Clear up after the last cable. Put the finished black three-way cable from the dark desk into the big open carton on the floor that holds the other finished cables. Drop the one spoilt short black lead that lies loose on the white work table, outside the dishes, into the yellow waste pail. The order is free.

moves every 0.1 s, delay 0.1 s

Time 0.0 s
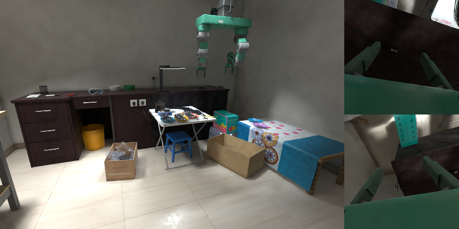C516 R700531862500600500405500469104e695488770 L603542874500600500405500469104e589492781

hold
B500495498
B500483494
B500467488
B500453483
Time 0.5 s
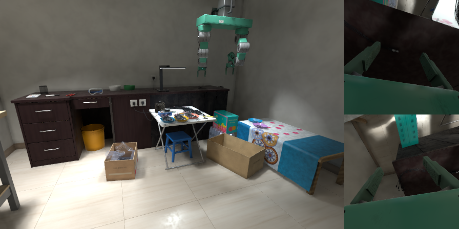C516 R704531863500600500405500470104e697488771 L607542875500600500405500470104e592492782

B501445480
B502443480
B502447481
B501457485
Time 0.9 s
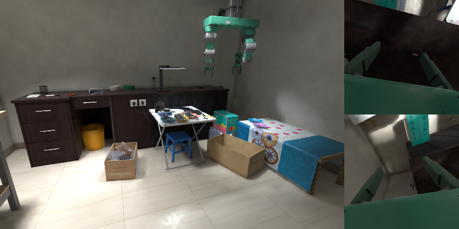C516 R732531866500600500403500475104e718488774 L636541884500600500403500475104e613492791

B500473490
B500489496
hold
hold
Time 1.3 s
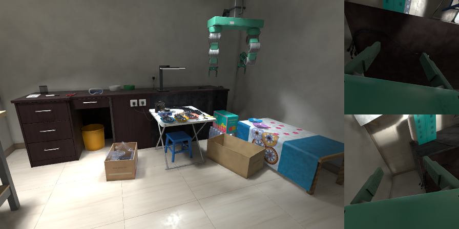C516 R745531867500600500403500478104e731488776 L649542887500600500402500478104e627492797

hold
hold
hold
hold
R500501500 L500501500
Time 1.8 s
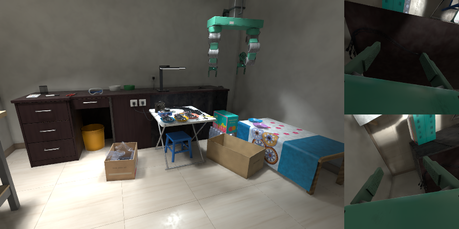C516 R744531867500600500403500478104e730488776 L648541887500600500403500478104e626492796

R500504500e500504500 L500504500e500504500
R500511500e500511500 L500511500e500511500
R500519500e500519500 L500519500e500519500
R500526500e500524499 L500526500e500524500
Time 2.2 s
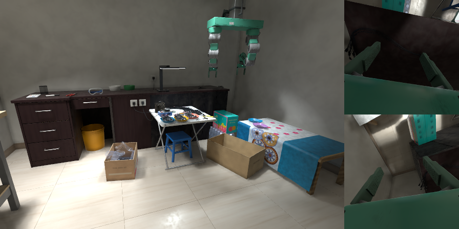C516 R744534867500600500403500478104e730490776 L648544887500600500403500478104e626494796

R500530500e500527499 L500530500e500526499
R500529500e500527499 L500529500e500526499
R500527500e500526499 L500527500e500525499
R500524500e500524500 L500523500e500524500
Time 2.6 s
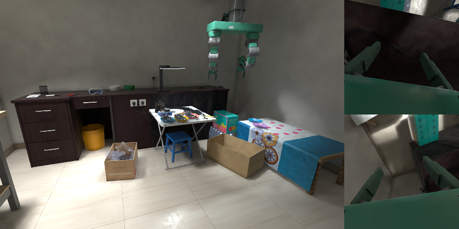C516 R744545867500600500403500478104e730500776 L648555887500600500402500478104e626503796

R500524500e500524500 L500523500e500524500
R500523500e500524500 L500523500e500524500
R500523500e500524500 L500523500e500524500
R500522500e500523500 L500523500e500524500
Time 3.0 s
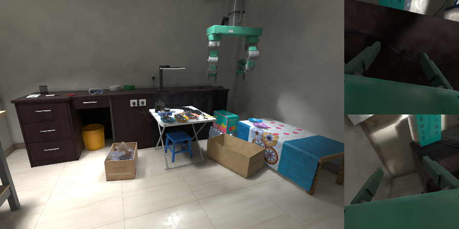C516 R744554867500600500403500478104e730509776 L648565887500600500403500478104e626512796

R500520500e500522500 L500520500e500523500
R500514500e500518501 L500514500e500519501
hold
hold
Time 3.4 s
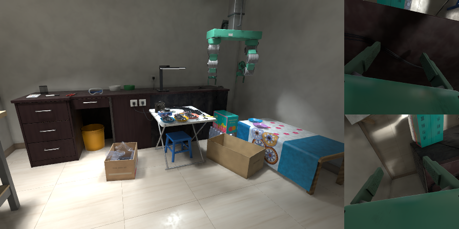C516 R744561867500600500403500477104e730518776 L648571887500600500403500478104e626521796

R500500500
hold
hold
L496501501500505500496
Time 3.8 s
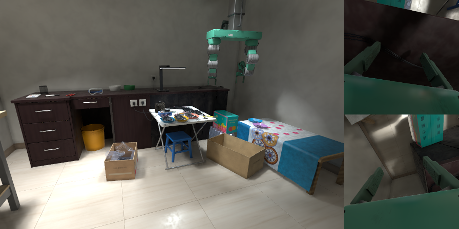C516 R744561867500600500403500478104e730518776 L648571887500600500403500478104e626522796

L492500502500510500489
L487499503500516500500
L484498504500519500483
L482498504500521500500
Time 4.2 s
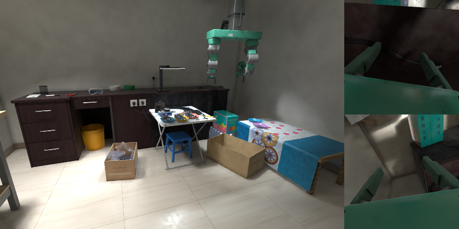C516 R744561867500600500403500478104e730518776 L645571888500600500400500492097e625522797

L482497504500521500487
L482498504500522500500
L482498504500521500491
L482498504500521500500
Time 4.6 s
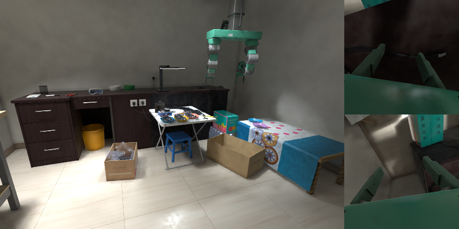C516 R744561867500600500403500478104e730518776 L638570890500600500402500521079e623522797

L482497504500521500491
L483498504500522500500
L482498504500521500491
L482498504500521500500
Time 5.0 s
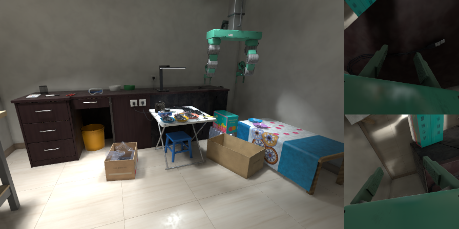C516 R744561867500600500403500478104e730518776 L631569891501600500412501548065e621522799

L482498504500521501491
L482498504500522501500
L483498504500522500491
L482499505500522500500
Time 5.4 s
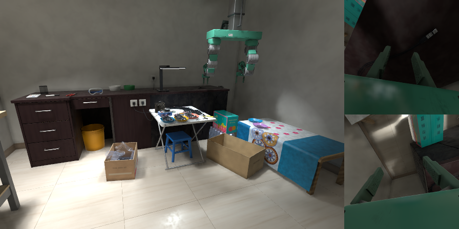C516 R744561867500600500403500478104e730518776 L624568893500600500430500571052e619522800

L481500505500521500496
L480504505500521500500
L479507505500521500500
L478513504500521500500
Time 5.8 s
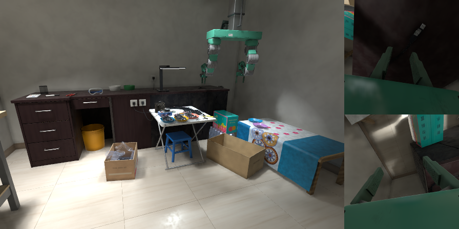C516 R744561867500600500403500478104e730518776 L617569895500600500453500588045e617521802

L478514505501521500500
L481514504501518500500
L485510503500513500500
L492505502500507500500
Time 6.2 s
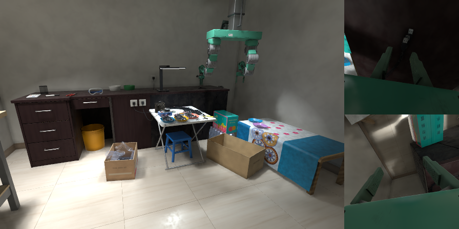C516 R744561867500600500403500478104e730518776 L609574897500600500477500597045e614521803

hold
L500501500
hold
hold
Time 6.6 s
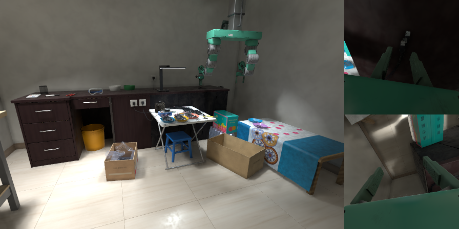C516 R744561867500600500403500478104e730518776 L608575897500600500481500598045e613521803

L502507502
L503513504500500501500
L504517504
L504515504
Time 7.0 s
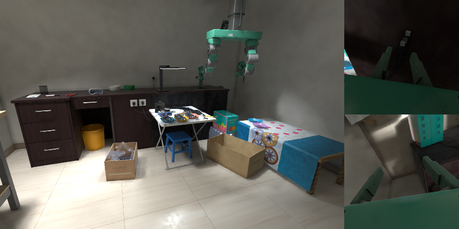C516 R744561867500600500403500478104e730518776 L608578898500600500481500598045e614521804

L502516503
L501516501
L501514499
L502510497
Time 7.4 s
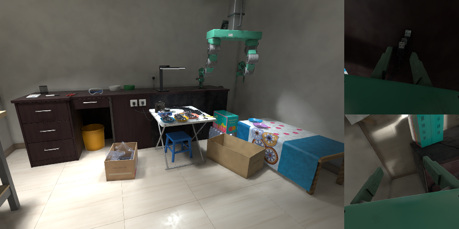C516 R744561867500600500403500478104e730518776 L609584899500600500481500598045e614521804

L503505493
L503502489
L505500484
L507500480
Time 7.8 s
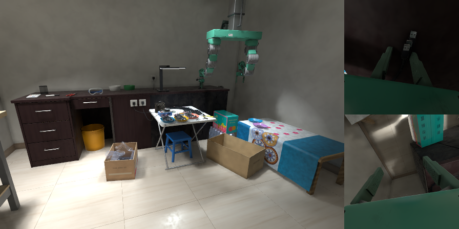C516 R744561867500600500403500478104e730518776 L610586896499600500481500598045e614523802

L508500478
L507500478
L504495486
L502488495
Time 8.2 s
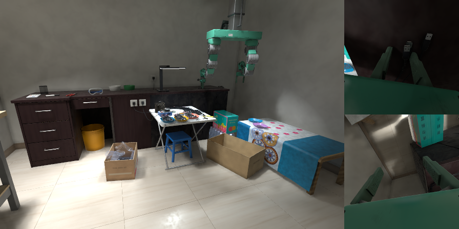C516 R744561867500600500403500478104e730518776 L613586887499600500481500598045e615527794

L505481504
L510480507500500500494
L522487510500503500500
L533497512500507500486
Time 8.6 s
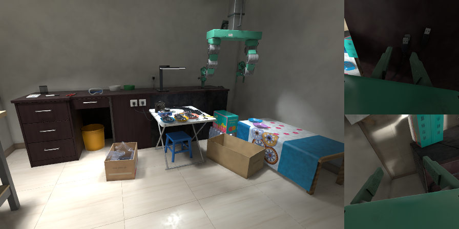C516 R744561867500600500403500478104e730518776 L616579889499600501481499598045e616527794

L544503515499511500500e513495516
L551504518500513500478
L555504520500513500500
L556505520500513500481
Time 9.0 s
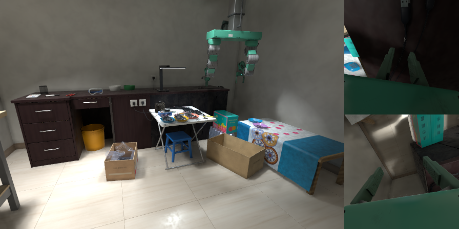C516 R744561867500600500403500478104e730519776 L633580894499600500495500600030e621524800

L554508519500513500500
L549510518500512499500
L532514512501508499500
L514516506501504500500
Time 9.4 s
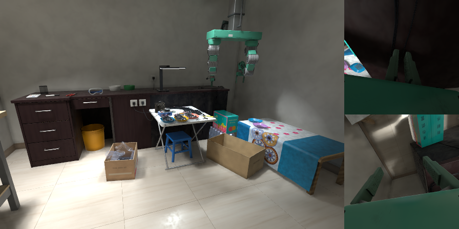C516 R744561867500600500403500478104e730519776 L653583901499600499512501599015e629517809

L501514500
hold
hold
hold
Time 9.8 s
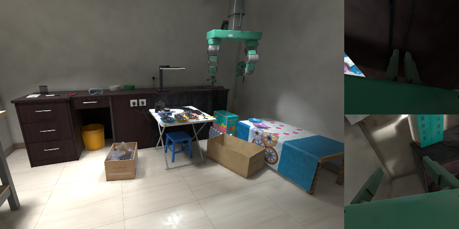C516 R744561867500600500403500478104e730519776 L655588902499600500514500599015e631516811

hold
hold
L499499500
hold
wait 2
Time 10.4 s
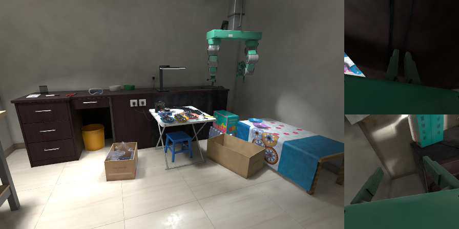C516 R744561867500600500403500478104e730519776 L654587902499600500514500599015e631516811

L500501500
L500502499
L500503499
L500504499
L500505500
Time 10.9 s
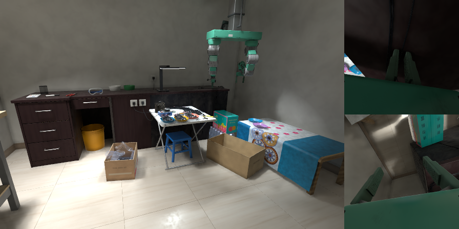C516 R744561867500600500403500478104e730519776 L654588902499600500514500599015e630516811

L500505500
L500505500
L500505500
L500506500
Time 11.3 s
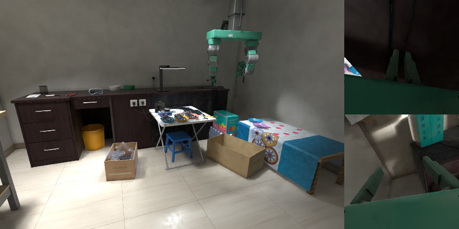C516 R744561867500600500403500478104e730519776 L654590902499600500514500599015e631516811

L500500500
hold
hold
hold
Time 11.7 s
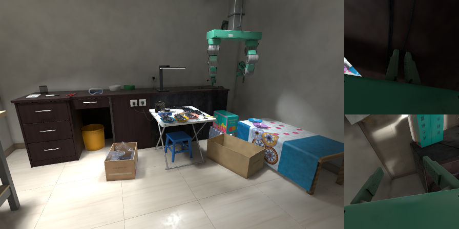C516 R744561867500600500403500478104e730519776 L654590902499600500514500599015e631516811

hold
hold
L499501499
L499502499500500500485
hold
L500503499
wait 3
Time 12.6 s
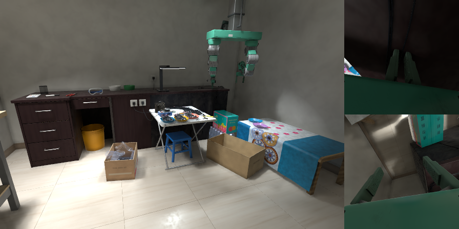C516 R744561867500600500403500478104e730519776 L654590902499600500514500599015e630516811

hold
hold
hold
hold
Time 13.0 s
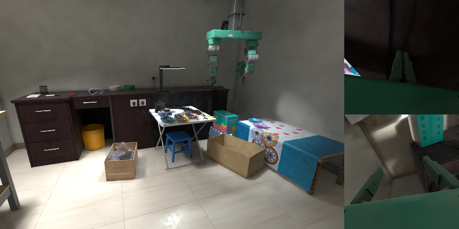C516 R744561867500600500403500478104e730519776 L654590902499600500514500599003e630516811

L498498500500500501500
L496494499499500503500
L494490499498500505500
L494487499498500506500
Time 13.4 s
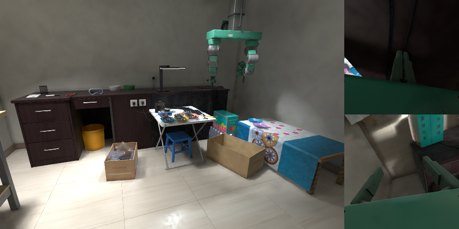C516 R744561867500600500403500478104e730519776 L653589901497600499514501599002e631516811

L495483499498500507500
L496480498497500509500
L497479499496500510500
L497479499496500510500
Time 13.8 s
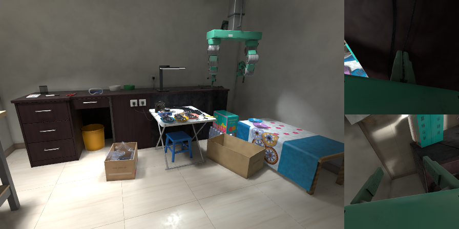C516 R744561867500600500403500478104e730519776 L651583901487599496513506599002e632514812

L498478499497500510500
L500479498497500510500
L502479498497500510500
L503480498497500510500
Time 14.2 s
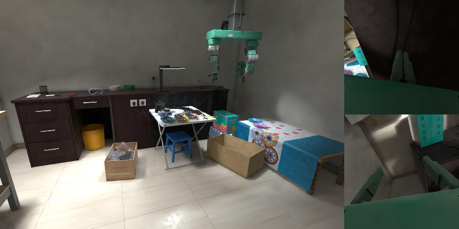C516 R744561867500600500403500478104e730519776 L651575900474596492512512599002e636509815

L504480497497500509500
L505482495497500509500
L505483493497500508500
L505485491497500507500
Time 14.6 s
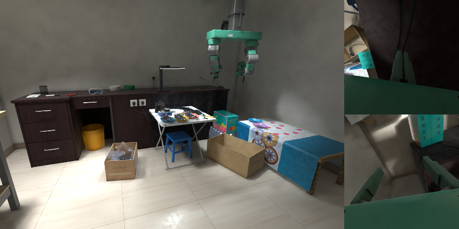C516 R744561867500600500403500478104e730519776 L652567899462592489511517598002e640504818

L503488488498500505500
L503490485498500504500
L500493481499500503500
L499493478499500502500
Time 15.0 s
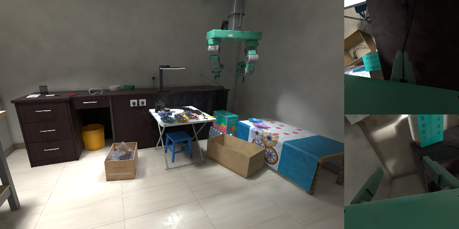C516 R744561867500600500403500478104e730519776 L654563894456589486509520598002e643503817

L496493473
L492490468
L489484466501499497500
L486478466501500494500
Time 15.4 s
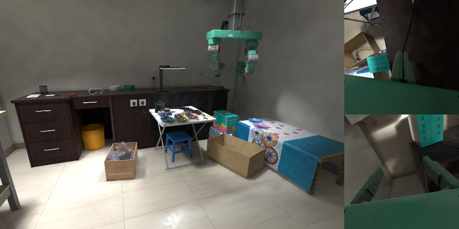C516 R744561867500600500403500478104e730519776 L652559883455588486509520598002e640508808

L482474466502502491500
L478475464501504490500
Re500501500 L472482465500508491500e473495454
L466491467499513492500e474500454
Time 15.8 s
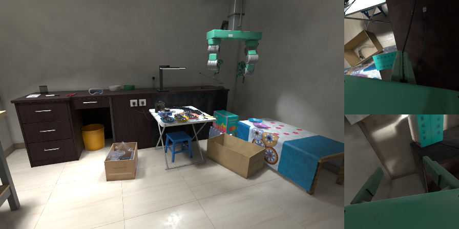C516 R744561867500600500403500478104e730519776 L645550870466593491515515598002e631508792

Re500501499 L463499471498517493500e476505456
L462503473498519493500e479510458
L463504474498520494500e482510461
L464504475498519494500e485508462
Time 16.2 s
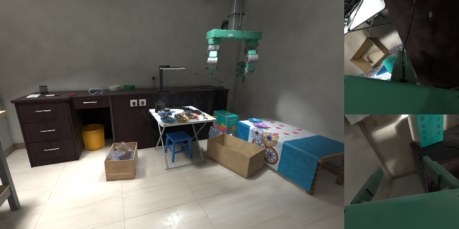C516 R744561867500600500403500478104e730519776 L630549859474596496539514591002e622510775

L464503475498519495500
L463504475498519495500
L464504475498520495500
L464505475498520494500
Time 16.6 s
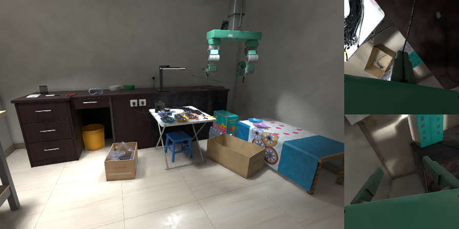C516 R744561867500600500403500478104e730520776 L616550849480598500562512578002e617514761

L464505474498519494500
L464504474498519494500
L464503474498519494500
L464504474498520494500
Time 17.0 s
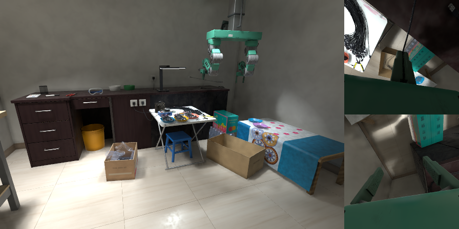C516 R744561867500600500403500478104e730520776 L603552839489599501580508559002e617517749

L464504473498520494500
L465504474498519495500
L470503477499516496500
L476502483499513497500
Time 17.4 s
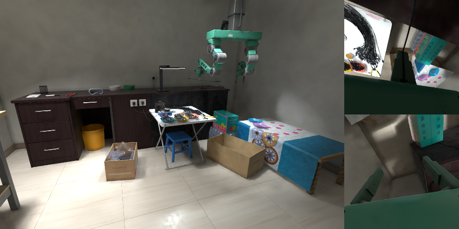C516 R744561867500600500403500478104e730520776 L589553829497600501593502536002e621519744

L486501490499508498500
hold
hold
hold
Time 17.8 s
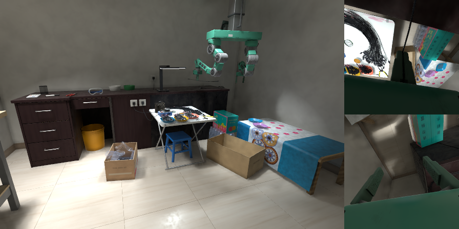C516 R744561867500600500403500478104e730520776 L584554825500600500596500527002e623519744

hold
L500500500
L501500500
hold
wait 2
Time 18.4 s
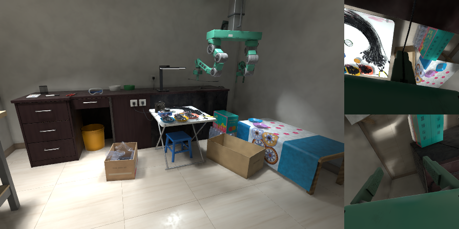C516 R744561867500600500403500478104e730520776 L584554825500600500596500527002e623519744

B499500500
B494498499
L500500500 B485495498
B476491497
B467488496
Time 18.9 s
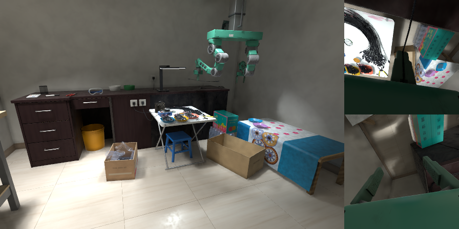C516 R746561864500600500402500478104e732520774 L586554823500600500596500527002e624519742

B459485495
B452483494
B447481493
B441480492
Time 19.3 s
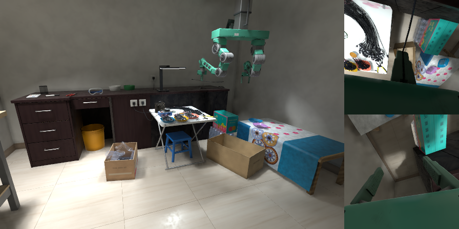C516 R758561847500600500402500479104e741520759 L597554808500600500597500526002e633519728

B436478491
B434477491
B432476491
B431476491
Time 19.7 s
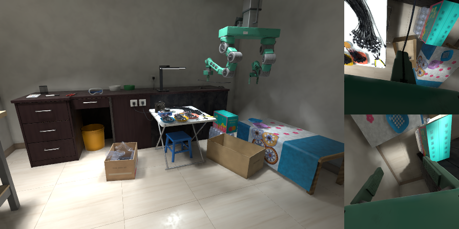C516 R775561821500600500402500482104e755520734 L613554786500600500597500523002e646519706

B432476491
B433477491
B437478492
B441479492
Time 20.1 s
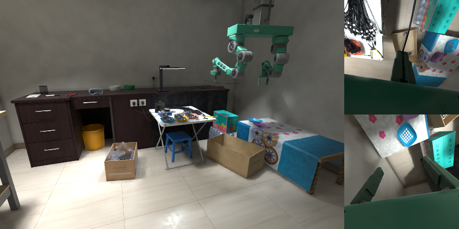C516 R792561792500600500401500484104e770520706 L629554762500600500598500521002e660519681

B447481493
B453483494
B460486495
B467489495
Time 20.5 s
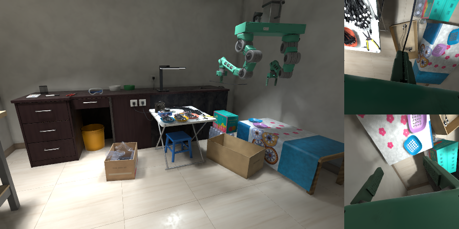C516 R804561771500600500401500486104e781520684 L641554744500600500598500519002e671519661

B476492496
B485494498
hold
hold
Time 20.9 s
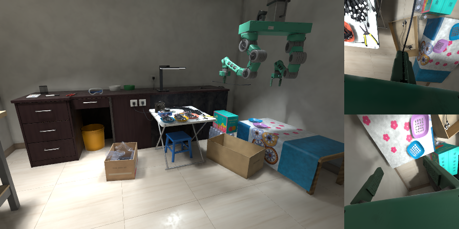C516 R810561761500600500401500487104e786520673 L646554736500600500598500518002e676519651

hold
hold
hold
hold
